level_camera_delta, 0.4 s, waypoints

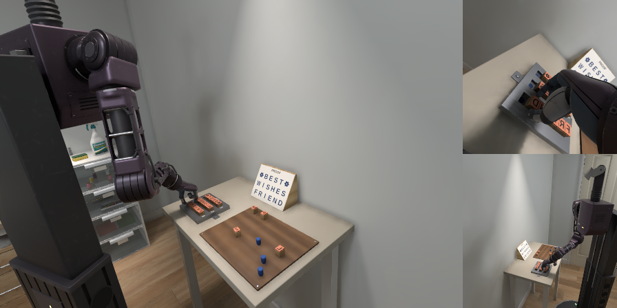R -223 463 852, 2 100 1, 80 -2 60, 17, tips 13 19 104, 13 60 106, 5 37 58, -8 34 51, -18 33 46. Base. Camera 491, -4 30 95, 99 11 0

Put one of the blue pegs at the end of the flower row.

R530470480500500501497t500502500i500496499m500500504r500500504l500499504 B500500500
